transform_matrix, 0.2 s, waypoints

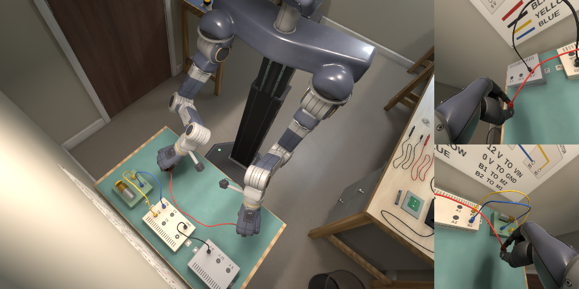R 465 -140 953, -4 -9 -100, 84 -55 1, 0, tips 15 37 125, 16 59 126, 7 44 67, -10 42 60, -21 40 54. L 493 217 954, -3 9 -100, -93 -37 -1, 2, tips 15 -33 124, 16 -56 126, 6 -44 68, -10 -42 60, -21 -41 54. Base. Camera 704 167 1819, -45 -22 -87, -56 82 8
right matrix: 0.544 0.838 -0.043 0.465 0.833 -0.546 -0.090 -0.140 -0.098 0.013 -0.995 0.953; gripper: 0.000; thumb: 0.015 0.037 0.125; index: 0.016 0.059 0.126; middle: 0.007 0.044 0.067; ring: -0.010 0.042 0.060; little: -0.021 0.040 0.054
left matrix: 0.365 -0.931 -0.030 0.493 -0.926 -0.366 0.091 0.217 -0.095 -0.006 -0.995 0.954; gripper: 0.002; thumb: 0.015 -0.033 0.124; index: 0.016 -0.056 0.126; middle: 0.006 -0.044 0.068; ring: -0.010 -0.042 0.060; little: -0.021 -0.041 0.054
base: 0.000 0.000 0.000

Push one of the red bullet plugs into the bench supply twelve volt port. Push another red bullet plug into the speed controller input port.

right matrix: 0.576 0.817 0.033 0.498 0.817 -0.577 0.004 -0.101 0.022 0.025 -0.999 0.955; gripper: 0.001; thumb: 0.017 0.048 0.122; index: 0.018 0.048 0.123; middle: 0.007 0.044 0.064; ring: -0.010 0.043 0.058; little: -0.021 0.041 0.052
left matrix: 0.391 -0.920 0.021 0.517 -0.920 -0.392 -0.010 0.232 0.017 -0.015 -1.000 0.955; gripper: 0.000; thumb: 0.016 -0.038 0.123; index: 0.016 -0.051 0.125
